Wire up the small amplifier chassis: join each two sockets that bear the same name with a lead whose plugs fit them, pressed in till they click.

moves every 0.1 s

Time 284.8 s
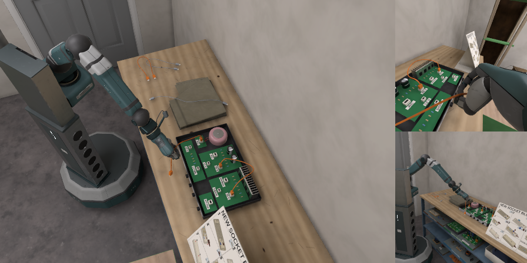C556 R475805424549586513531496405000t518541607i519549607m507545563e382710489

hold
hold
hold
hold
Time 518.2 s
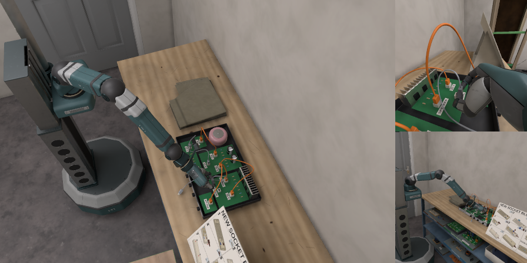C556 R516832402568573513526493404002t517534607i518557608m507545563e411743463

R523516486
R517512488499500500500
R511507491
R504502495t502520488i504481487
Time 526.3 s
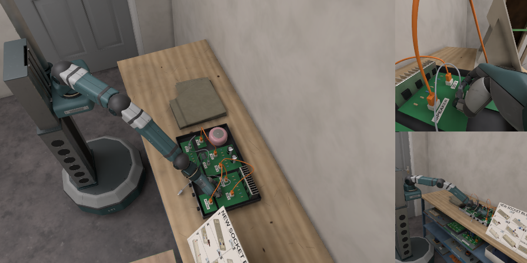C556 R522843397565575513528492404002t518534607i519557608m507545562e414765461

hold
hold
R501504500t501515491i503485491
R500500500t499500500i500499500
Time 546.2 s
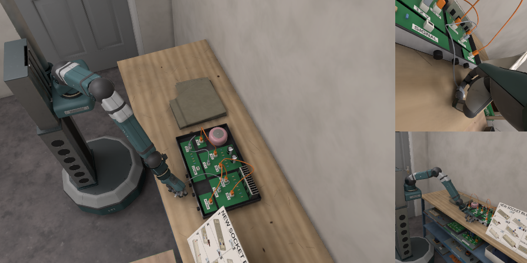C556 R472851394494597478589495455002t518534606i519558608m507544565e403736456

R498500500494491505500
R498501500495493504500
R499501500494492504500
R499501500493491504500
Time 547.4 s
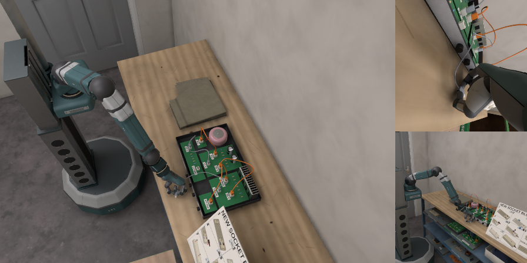C556 R471850393494585447599500490001t517534606i519558608m507544565e403735457

R499501500491494501500i500498499
R499501500492495500500
R500501499492495500500
R500501500491494500500
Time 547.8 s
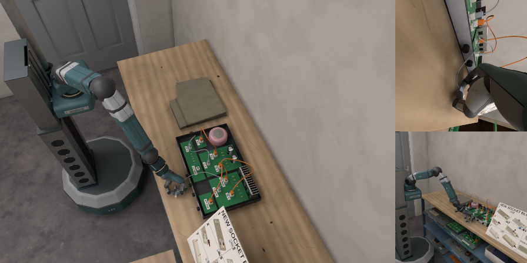C556 R471850393500576435600500500001t518534606i518558608m507544565e404735457

R500501500491495500500
R499501500492496499500
R499501500490495499500
R499500500488494499500
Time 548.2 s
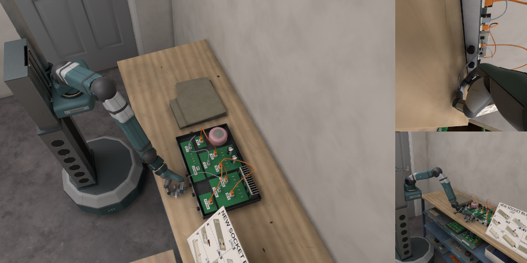C556 R471849393506567426600500507001t518534606i518558608m507544565e404737457

R500500500490495499500
R500501500494497500500
R500500500497499500500t500503499
R500500500
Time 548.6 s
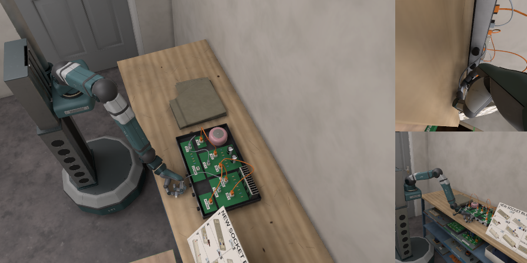C556 R471849393509558419599500512001t518534606i518558608m507544565e405738457

hold
hold
Rt501504498i501495498m500500509
Rt501511495i502489494m500500507
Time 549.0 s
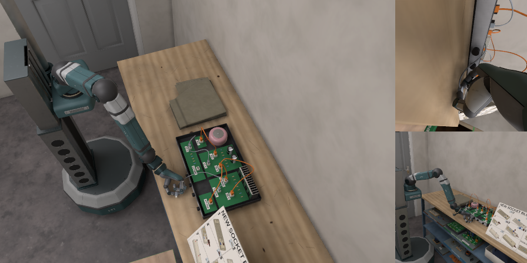C556 R471849392510558419599500512001t518535606i518558608m507543566e405738457

Rt502518490i504483489m500501503
Rt502521488i504481487m500500497
hold
R500497500t503521487m500500497
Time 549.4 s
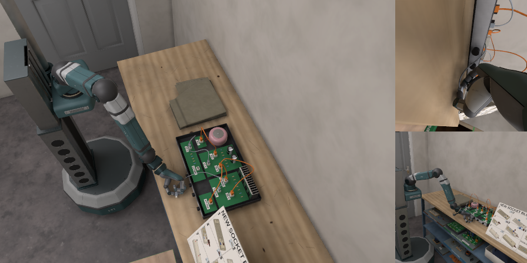C556 R471849392510558419599500512000t518535606i519558608m507543568e405738457

R500493500m500500497
R500485500i504480486m500500497
R500478500
R500477501m500501498
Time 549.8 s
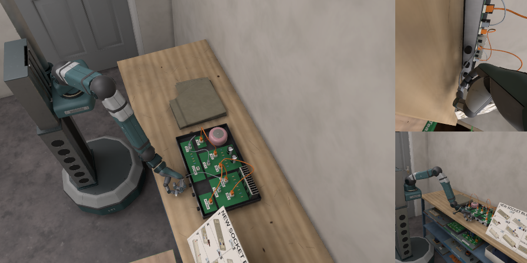C556 R471843393510558419599500512000t518535606i519558608m507543565e404734458

R500480500
R500489500
R500497500
hold
hold
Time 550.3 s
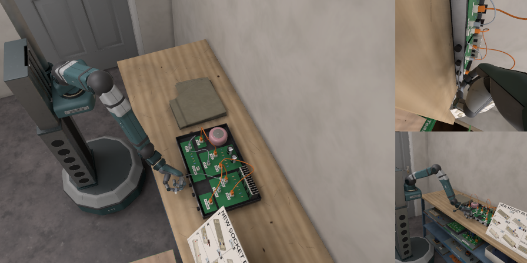C556 R472838393510558419599500512001t518535606i519558608m507544564e402729460

R500498500501501499500
R500497501504503498500
R501495502508505496500
R501492502512508493500
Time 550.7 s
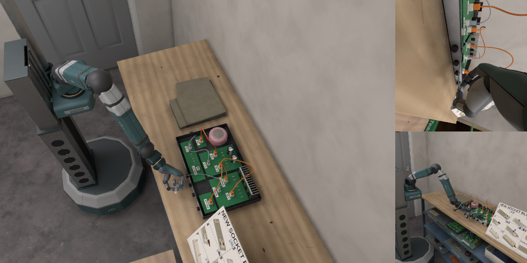C556 R472837393509563423600496508001t518535606i519558608m507544564e402728460

R501490502515510492500
R501489503517511491500
R502489503518512491500
R502488503518513491500
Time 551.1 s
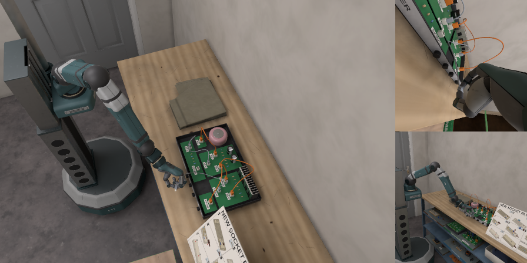C556 R472834395507577437598485492001t518535606i519558608m507544564e400723461

R501489503518513491500
R501489503517513491500
R501490503517513492500
R500490502517514492500
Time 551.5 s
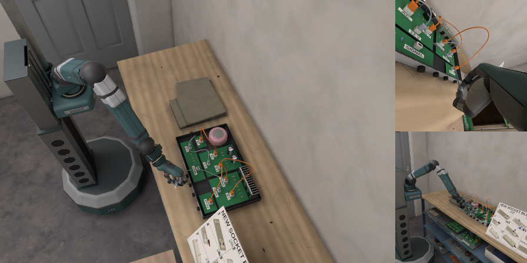C556 R473829397508590457592477468001t518535606i519558608m507544564e397720463

R500489502516514491500
R501489502516514491500
R501490503516515492500
R500491503516515492500
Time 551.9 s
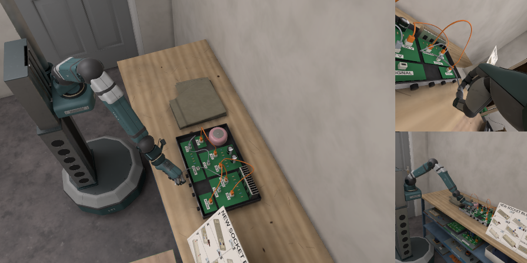C556 R473825399514597481577478441001t518535606i519558608m507544564e395717464

R500491503516515492500
R501491504515515492500
R502493506514515490500
R503497510512515488500
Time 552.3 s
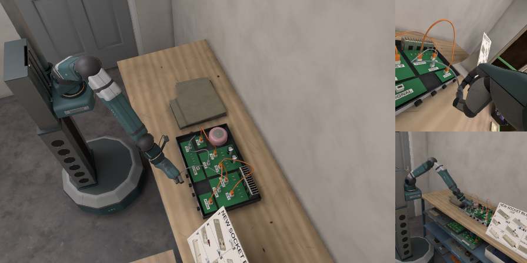C556 R474821401524597499559484420001t518535606i519558608m507544564e394714465

R505500513510514485500
R506503514508512484500
R507505515507511484500
R507506515507510484500
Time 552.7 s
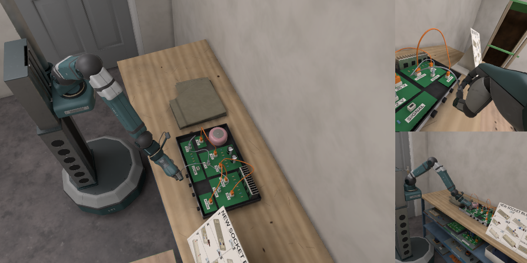C556 R477822407546588505539485409001t518535606i519558608m507544564e395714466

R507506516507509483500
R507506516507508483500
R507507515508507485500
R508508515508506486500
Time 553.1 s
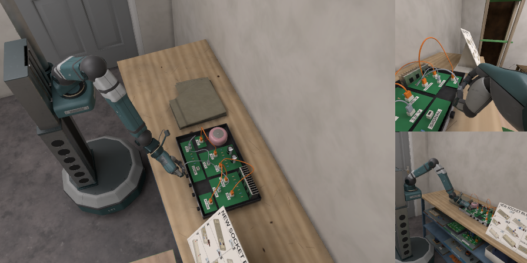C556 R481824414567574507524488404001t518535606i519558608m507544564e398717467

R512515516506503489500
R516521517504500492500
R518524516502498496500
R517523514501497499500
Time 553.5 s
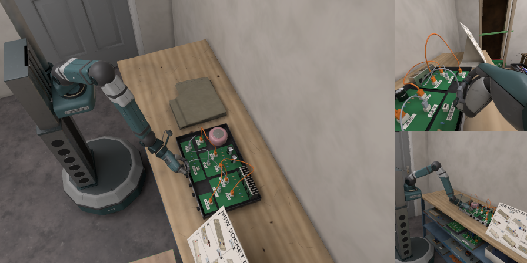C556 R487831421575565510521491403001t518535606i519558608m507544564e405725467

R513518511500497500500
R508512507
R503506504500499500500
hold
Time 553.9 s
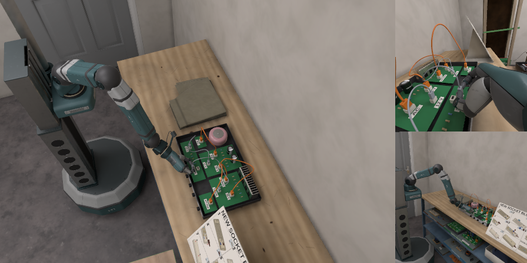C556 R491837424575565513524492403001t518535606i519558608m507544564e408730467

hold
hold
R504500501
R509501502500499501500
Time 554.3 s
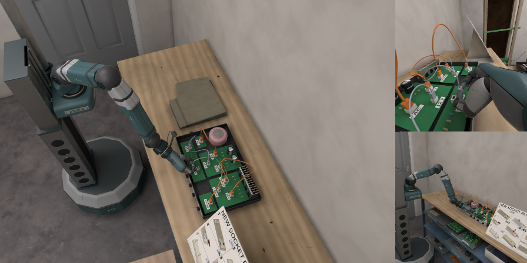C556 R493837425575565513524492403001t518535606i519558608m507544564e409730467

R513502503501498502500
R515503503
R511504502500499501500
R506504501500499501500
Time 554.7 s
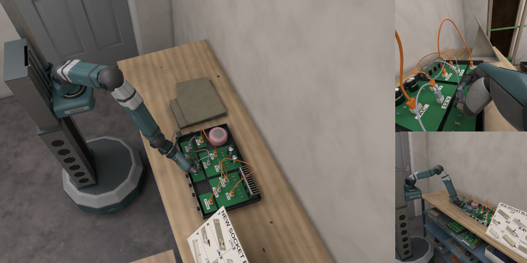C556 R498839426573566515527493404001t518535606i519558608m507544564e411733468

R502503501
hold
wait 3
R500501500
R500502501
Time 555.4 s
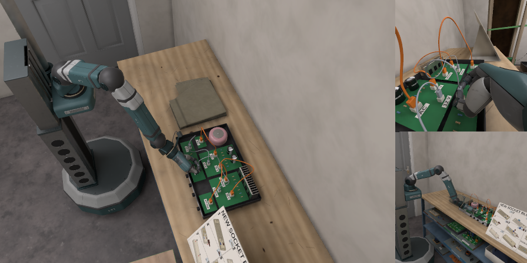C556 R498840426573566516527493404001t518535606i519558608m507544564e411734468

R500503501
R500503500
R500503500
R500504500
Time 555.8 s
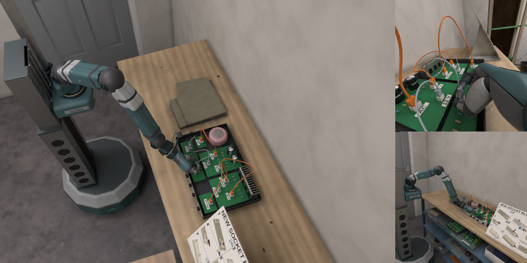C556 R498840426573566516527493404001t518535606i519558608m507544564e411734468

R499504500
R499504501500500500500
R499505501
hold
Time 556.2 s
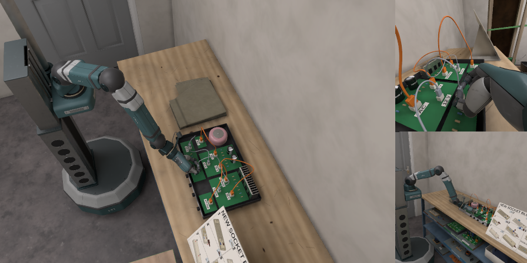C556 R498841426574566515527493404001t518535606i519558608m507544564e411735468

hold
hold
hold
hold
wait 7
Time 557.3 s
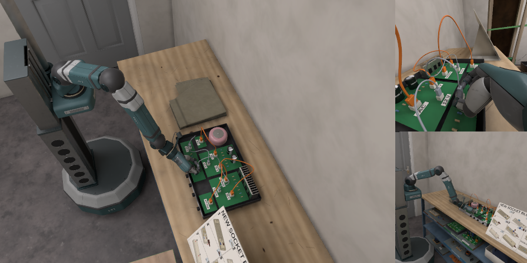C556 R498841426573566515527493404001t519535606i519558608m507544564e411735468

hold
hold
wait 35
Rt501521486m500501499
hold
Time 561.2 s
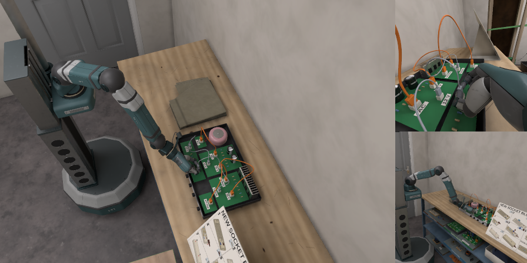C556 R498841426573566515527493404001t519535606i519558608m507545564e411735468

hold
hold
hold
hold
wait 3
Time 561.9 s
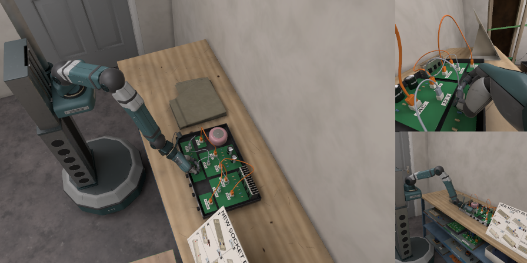C556 R498841426573566515527493404001t518535606i519558608m507545563e411735468

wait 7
Rt502524483i505478483
Rt503526481i506476481
R499504500t503526480i506475480
R499505500
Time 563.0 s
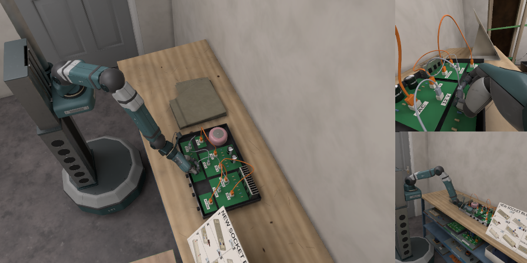C556 R498841426574566515527493404001t519536606i518558608m507545563e411735468

R499507500
R499508500
hold
hold
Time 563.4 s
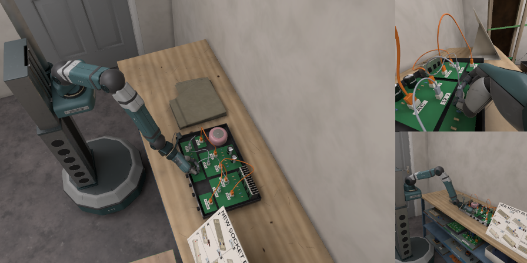C556 R498842426574566515527492404001t519536606i518558608m507545563e412736468

hold
R500506501
hold
R499507501
R499509501
R499510501
hold
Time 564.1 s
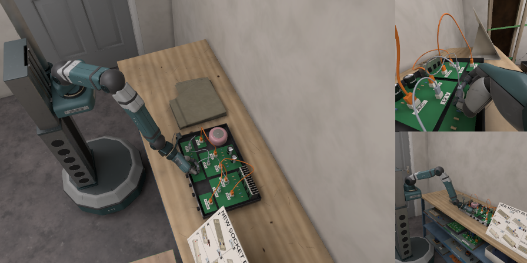C556 R498842426574566515527492404001t519536606i519558608m507545563e412736468

hold
R500504500t501515491i503485491
R500499500t499500500i500499500
Rt500498500i500502500
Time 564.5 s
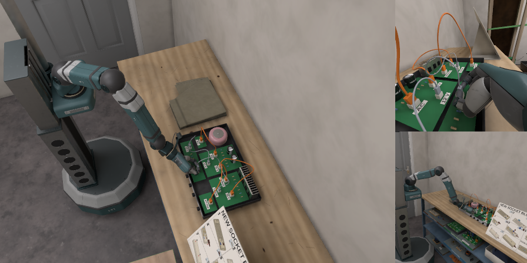C556 R498842426573566515527493404002t519535606i518558609m507545563e412736468

R500498500t501496500i500504500
R501496501t501495501i500505500
R502492500t500496500
R502489500t499498500m500499505
